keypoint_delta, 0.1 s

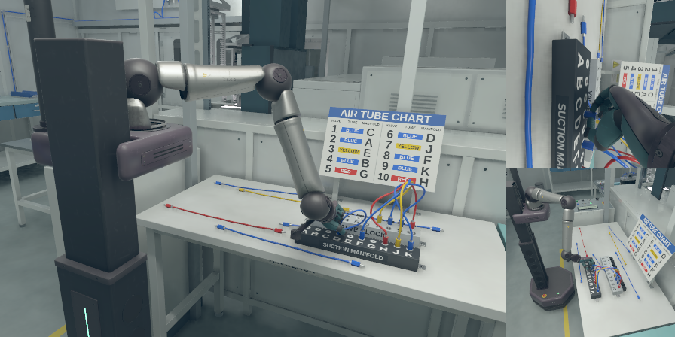R 291 505 1012, 73 67 16, -18 -4 98, 2, tips 16 35 105, 18 58 107, 7 44 66, -10 41 58, -22 41 53. Base. Camera 554, 1 29 96, 100 -2 0

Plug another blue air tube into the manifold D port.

R499502500503500486498499513t502490503i499511500m500499509r500499507l501498506 B500500500
